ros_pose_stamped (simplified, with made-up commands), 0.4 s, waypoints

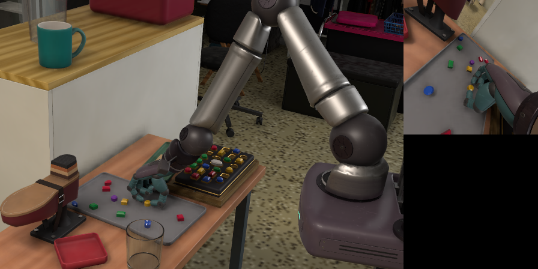R 523 -97 786, 0 0 -100, 96 -27 0, 10, tips 17 29 106, 18 65 108, 6 43 74, -10 40 66, -22 39 60. Camera 209 1179 1584, 14 -90 -41, -98 -18 8
pose: {position: {x: 0.5228, y: -0.0971, z: 0.7857}, orientation: {x: -0.798, y: -0.603, z: 0.001, w: 0.001}}
gripper: {position: 0.0097}
thumb: {thumb_x: 0.0172, thumb_y: 0.0292, thumb_z: 0.1062}
index: {index_x: 0.0175, index_y: 0.0646, index_z: 0.1076}
middle: {middle_x: 0.0065, middle_y: 0.0434, middle_z: 0.0740}
ring: {ring_x: -0.0102, ring_y: 0.0399, ring_z: 0.0661}
little: {little_x: -0.0217, little_y: 0.0394, little_z: 0.0597}

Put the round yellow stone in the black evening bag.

pose: {position: {x: 0.5227, y: -0.0972, z: 0.7857}, orientation: {x: -0.798, y: -0.603, z: 0.001, w: 0.001}}
gripper: {position: 0.0025}
thumb: {thumb_x: 0.0172, thumb_y: 0.0333, thumb_z: 0.1062}
index: {index_x: 0.0177, index_y: 0.0585, index_z: 0.1077}
middle: {middle_x: 0.0065, middle_y: 0.0435, middle_z: 0.0742}
ring: {ring_x: -0.0102, ring_y: 0.0398, ring_z: 0.0661}
little: {little_x: -0.0214, little_y: 0.0394, little_z: 0.0597}
